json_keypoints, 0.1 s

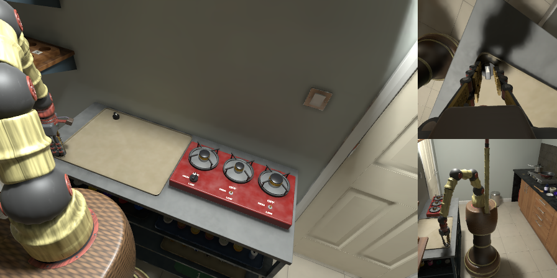R 411 386 38, 1 1 -100, 87 49 1, 26. Base. Camera -166 -377 912, 72 11 -68, 28 -95 14
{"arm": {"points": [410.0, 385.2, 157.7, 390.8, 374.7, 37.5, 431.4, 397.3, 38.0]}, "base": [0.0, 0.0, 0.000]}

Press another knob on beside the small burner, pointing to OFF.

{"arm": {"points": [410.2, 385.5, 157.5, 402.5, 381.4, 37.4, 420.0, 391.1, 37.6]}}
